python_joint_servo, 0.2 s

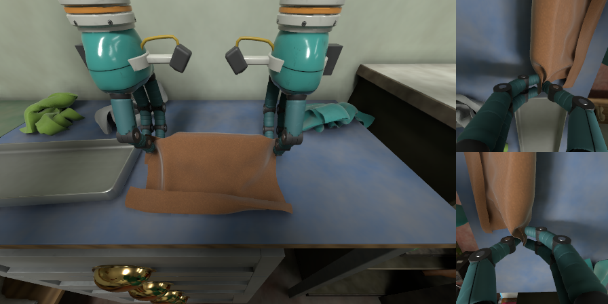R joints 76 42 -70 106 78 -88 77, 406 -80 881, 0 0 -100, 100 1 0, 1, tips 0 -24 144, 12 -4 144, -12 -7 143. L joints 115 46 -123 109 103 -46 73, 410 126 882, 2 -1 -100, -100 0 -2, 0, tips 0 23 144, 12 5 144, -12 5 144. Torso joints 487. Base. Head 0 43. Camera 191 0 1049, 73 0 -68, 0 -100 0
right.servo_j([1.324, 0.742, -1.221, 1.849, 1.364, -1.542, 1.349])
right.gripper.move(0.001)
right.move_thumb(0.000, -0.024, 0.144)
right.move_index(0.012, -0.004, 0.144)
right.move_middle(-0.012, -0.007, 0.143)
left.servo_j([2.004, 0.802, -2.144, 1.907, 1.800, -0.798, 1.275])
left.gripper.move(0.000)
left.move_thumb(0.000, 0.023, 0.144)
left.move_index(0.012, 0.005, 0.144)
left.move_middle(-0.012, 0.005, 0.144)
torso.move(0.487)
base.move(0.000, 0.000, 0.000)
head.move(-0.001, 0.749)

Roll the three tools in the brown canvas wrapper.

right.servo_j([1.327, 0.743, -1.218, 1.850, 1.369, -1.545, 1.349])
right.gripper.move(0.000)
right.move_thumb(0.000, -0.009, 0.139)
right.move_index(0.012, -0.013, 0.139)
right.move_middle(-0.012, -0.014, 0.138)
left.servo_j([2.007, 0.805, -2.141, 1.908, 1.806, -0.803, 1.271])
left.move_thumb(0.000, 0.010, 0.139)
left.move_index(0.012, 0.013, 0.139)
left.move_middle(-0.012, 0.013, 0.139)
